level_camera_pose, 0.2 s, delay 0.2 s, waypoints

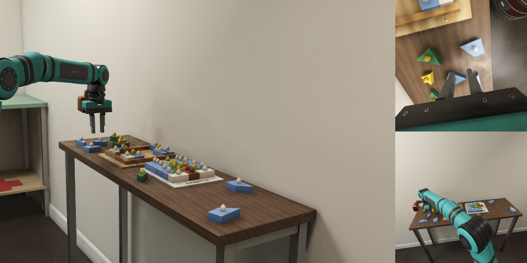R -399 359 1835, 1 100 0, -81 1 -58, 28. Camera 437, 0 19 98, 100 -3 0
R400590709501600500419501442028

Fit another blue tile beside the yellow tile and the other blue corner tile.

R381592719500600500419500441028
